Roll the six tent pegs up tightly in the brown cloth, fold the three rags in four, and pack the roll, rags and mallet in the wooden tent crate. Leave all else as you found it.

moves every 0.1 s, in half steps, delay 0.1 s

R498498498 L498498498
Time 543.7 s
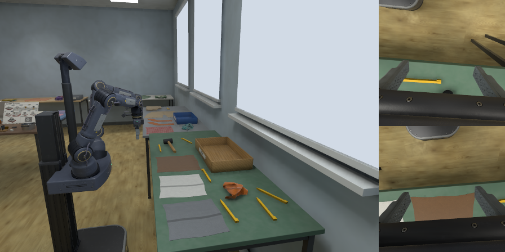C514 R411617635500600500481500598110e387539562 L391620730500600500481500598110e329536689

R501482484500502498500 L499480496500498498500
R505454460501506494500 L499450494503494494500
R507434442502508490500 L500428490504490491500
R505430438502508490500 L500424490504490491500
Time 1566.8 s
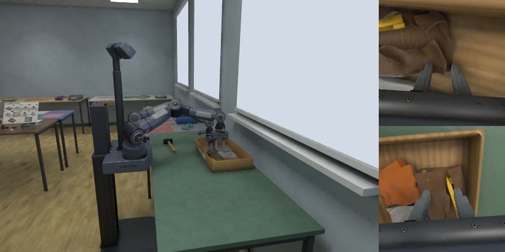C514 R553638630500600499402500479040e475569638 L544666690505597476481525595031e472573711

L499498494500500498490
L499496496500500500490
L499496496500498500492
L499498494
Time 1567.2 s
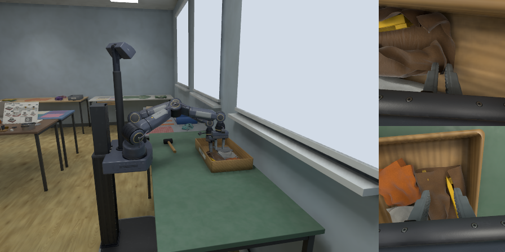C514 R553638630500600499402500479040e475569638 L544666689505597476481525595011e472572710

L499498494
hold
hold
hold
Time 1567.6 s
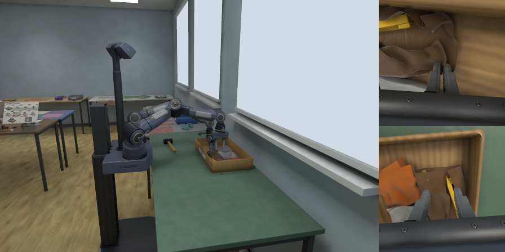C514 R553638630500600499402500479040e475569638 L545666688505597476480525595005e472572710

L498498500500500500497
hold
hold
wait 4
L498482498498502500500
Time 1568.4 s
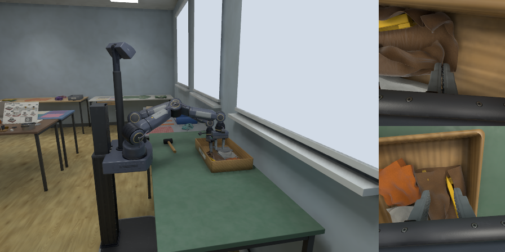C514 R553638630500600499402500479040e475569638 L545665688505597476480525595002e472572710

L500468498494502499500
L500462498494504497500
L500466498497506495500
L501474496504516491500
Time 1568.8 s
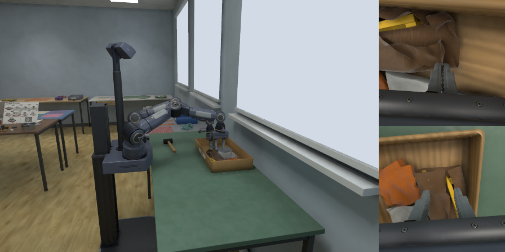C514 R553638630500600499402500479040e475569638 L545660688506596473482528594002e471570711

L501482496510524488500
L501484496513528486500
L502484498515528484500
L500486498515528484500
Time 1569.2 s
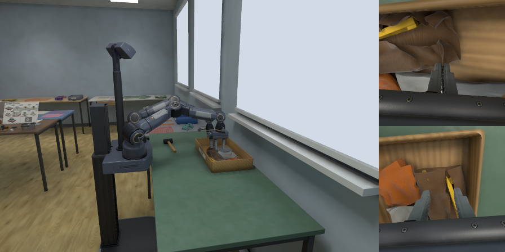C514 R553638630500600499402500479040e475569638 L546656688510597477498523597002e469566711

L500484498515530484500
L502484498513530486500
L503484496513528486500
L503486496513528484500
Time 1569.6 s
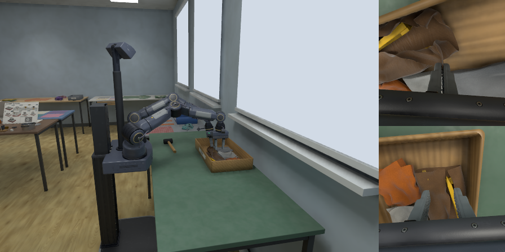C514 R553638630500600499402500479040e475569638 L546653687516597484521512597002e467561710

L500484498515528484500
L502484498515528484500
L503484496513530486500
L503484496510530488500
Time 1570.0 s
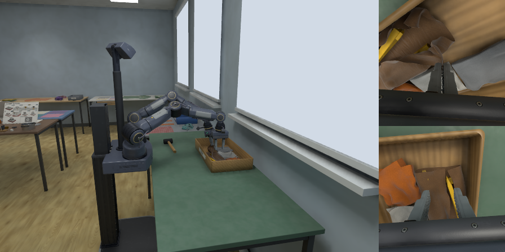C514 R553638630500600499402500479040e475569638 L547650687525596490542499591002e465556709

L503486496506530489500
L503486496502532490500
L502486498498534491500
L502488498497534493500
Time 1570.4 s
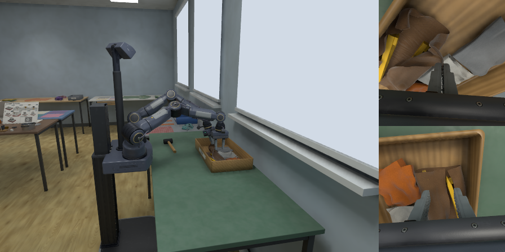C514 R553638630500600499402500479040e476569638 L548648686530595488561490579002e463555711

L502488498495534495500
L503488496495534495500
L503488496495534495500
L501488496497534493500
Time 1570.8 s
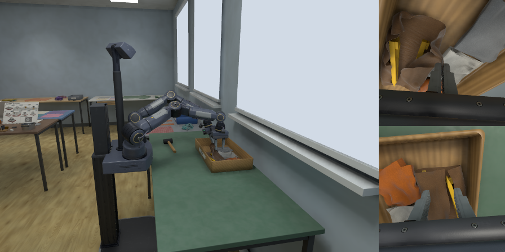C514 R553638630500600499402500479040e476569638 L549645686530593478578489561002e462558718

L503488496497534493500
L501488496495534495500
L500488498495534495500
L500486498495534493500
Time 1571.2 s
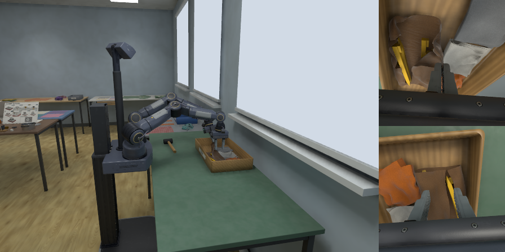C514 R553638630500600499402500479040e475569638 L550643686527591468591487540002e462563723

L501488496497532495500
L500492498498520498500
hold
hold
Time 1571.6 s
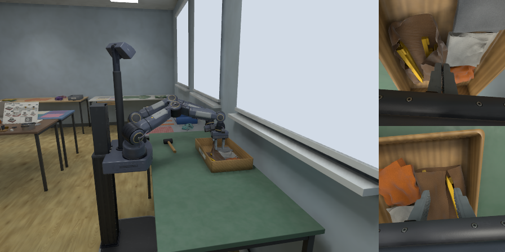C514 R553638630500600499402500479040e475569638 L551641685522589460597485520002e463568725

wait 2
L498498498
R498500498500498500500
R498504500500486500500
R498508502502472500500
R500510502502466500500
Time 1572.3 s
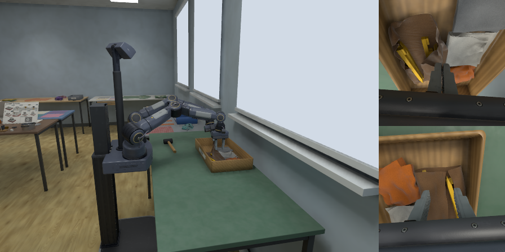C514 R553639630500600499403500475040e476569638 L551641685522589460597485520002e463568725

R500512502500466500500
R500512502500464500500
R498512502500464500500
R498510502500464500500
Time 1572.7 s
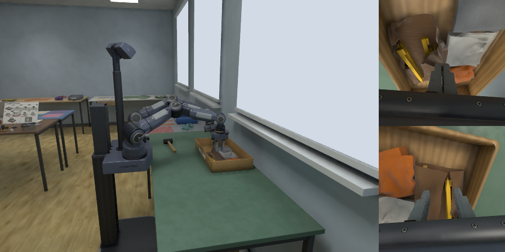C514 R554641631500600500412499452040e476569638 L551641685522589460597485520002e463568725

R497510504500466500497
R500512502500466498500
R500512502500466498500
R500512502500464500500
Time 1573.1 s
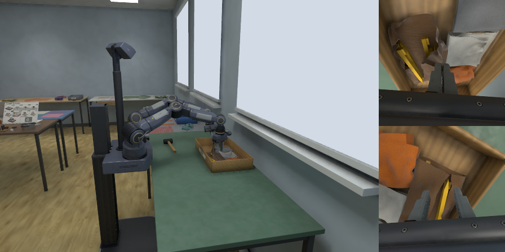C514 R554644631500600500428500431040e477570637 L551641685522589460597485520002e463568725

R500510502500464500500
R498512502502466500500
R498512502502466500500
R500512502500466500500
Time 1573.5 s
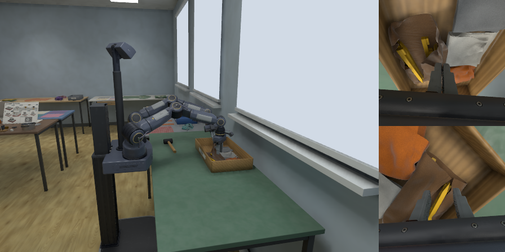C514 R554647632500600500448500414037e477570637 L551641685522589460597485520002e463568725

R500512502500464500500
R498514502500464500500
R498516502500464500500
R498518502500466500500
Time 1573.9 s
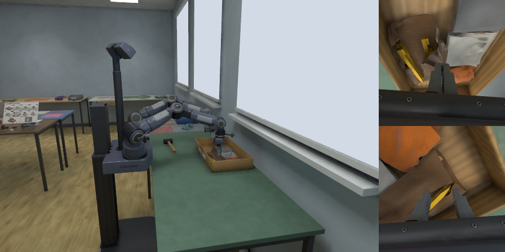C514 R554650633499600500473500404037e478571636 L551641685522589460597485520002e463568725

R498520502500466500500
R498520500500466500500
R500518500500466498500
R498520502500464498500
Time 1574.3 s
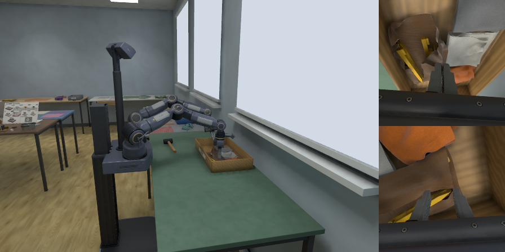C514 R554654633499600500498500400037e479573636 L551641685522589460597485520002e463568725

R498518502500468500500
R498510500500480500500
hold
hold
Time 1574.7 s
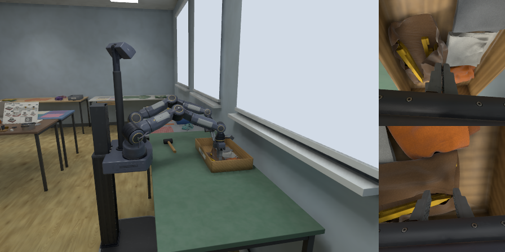C514 R554658634500600499520500402037e480574636 L551641685522589460597485520002e463568725

R498498500
hold
R498504498
R498508498
R498510500502500500500
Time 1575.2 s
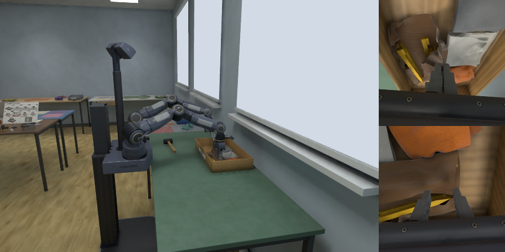C514 R554659634500600500520500402037e480574636 L551641685522589460597485520002e463568725

R498510500
R498510498
R498510498
R498510498
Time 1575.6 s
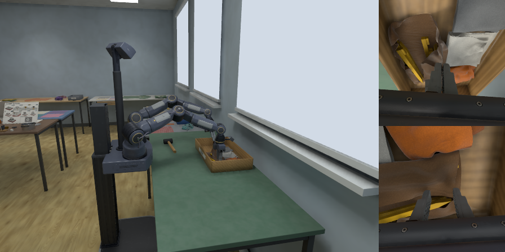C514 R554661634500600500520500402037e480576636 L551641685522589460597485520002e463568725

R498510498
R498510500
R498510500
R498512498
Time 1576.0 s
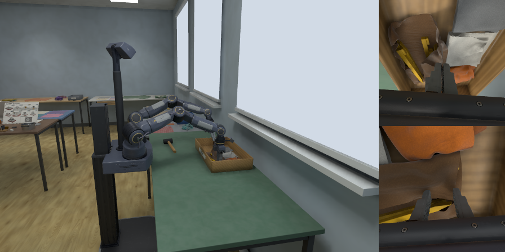C514 R554664634500600500520500402037e481577636 L551641685522589460597485520002e463568725

R498512498
R498510500
R498508500
R498510500
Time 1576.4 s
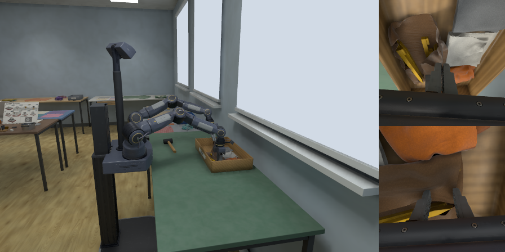C514 R554666634500600500520500402037e481579636 L551641685522589460597485520002e463568725

R498510498500500500497
R498508498500500500509
R496504499
R498498498500500500490
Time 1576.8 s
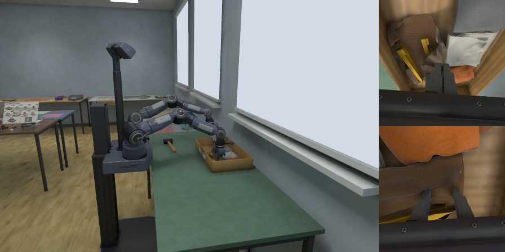C514 R555668634500600500520500402036e482580635 L551641685522589460597485520002e463568725

R498498500
hold
hold
R496498497500500500505
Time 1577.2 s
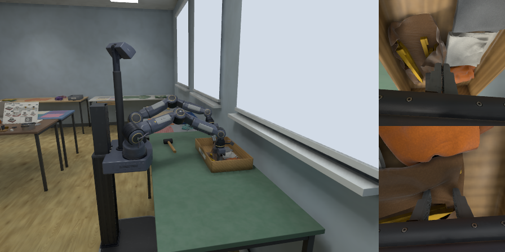C514 R555668634500600500520500402031e482580635 L551641685522589460597485520002e463568725

hold
hold
hold
hold
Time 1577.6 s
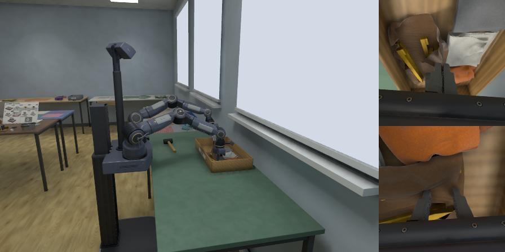C514 R554668634499600500520500402036e482580636 L551641685522589460597485520002e463568725

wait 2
R498500500500500498497
R498502500
R498504500
R498506498502500500509
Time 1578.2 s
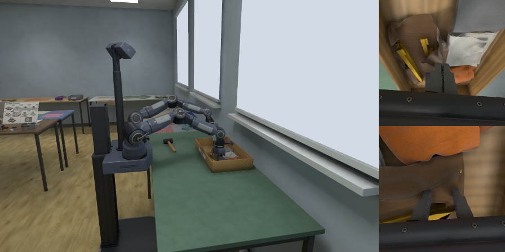C514 R554668634500600500520500402036e481580636 L551641685522589460597485520002e463568725

hold
R496504499
hold
hold
